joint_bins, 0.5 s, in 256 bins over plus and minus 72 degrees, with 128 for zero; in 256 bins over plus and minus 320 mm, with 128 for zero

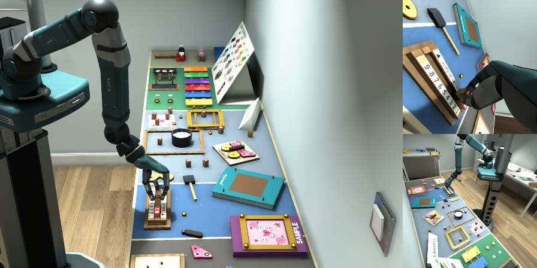R joints -12 52 131 -45 -37, 497 81 73, 26 -32 -91, 76 65 -1, 4, tips 15 34 124, 15 62 125, 6 44 71. Torso joints 761. Base. Camera 1319 -933 1017, -48 73 -48, 83 55 1

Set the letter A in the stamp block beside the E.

129 130 127 127 129 1 128 128 128 128 128 128 128 128 128 128 128 128 128
